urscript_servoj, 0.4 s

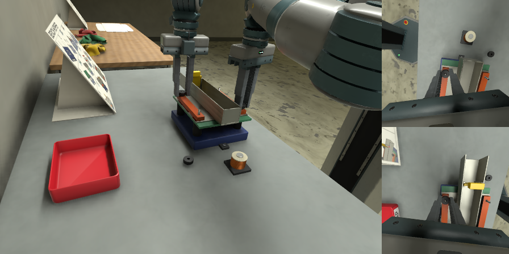R joints 111 20 -117 92 -69 70 146, 634 -79 910, 0 1 -100, -99 -13 0, 24. L joints 89 19 -83 118 92 -97 -142, 472 15 910, 1 0 -100, 87 49 1, 24. Torso joints 619. Base. Camera 736 569 1175, -18 -84 -51, -98 17 7
servoj([1.9448, 0.3407, -2.0487, 1.6040, -1.2122, 1.2266, 2.5546]) # right
rq_move(207) # right
servoj([1.5518, 0.3362, -1.4434, 2.0621, 1.6031, -1.6898, -2.4777]) # left
rq_move(207) # left
set_torso([0.619])
set_base([0.000, 0.000, 0.0000])

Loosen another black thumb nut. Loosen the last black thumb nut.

servoj([1.8711, 0.3682, -1.9339, 1.5968, -1.2890, 1.3184, 1.5717]) # right
rq_move(228) # right
servoj([1.5612, 0.3406, -1.4551, 2.0576, 1.6107, -1.6720, -1.4933]) # left
rq_move(228) # left
set_base([0.000, 0.000, 0.0001])
